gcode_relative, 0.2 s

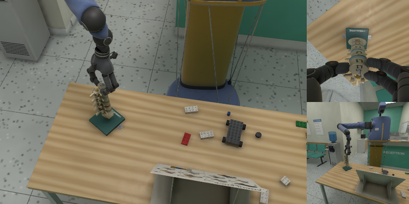R 531 -545 261, 22 -13 -97, 64 77 4, 31, tips 0 -28 158, 15 27 161, -15 24 160. Base. Camera 1376 -249 1415, -56 -5 -83, -6 100 -1

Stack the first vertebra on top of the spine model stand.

G91 G1 X0.0 Y0.0 Z0.0 A0.0 B0.0 C0.0 S16.7
M100 (thumb) 0.0 -3.4 1.4
M100 (index) 0.0 4.9 2.0
M100 (middle) 0.0 2.2 1.2
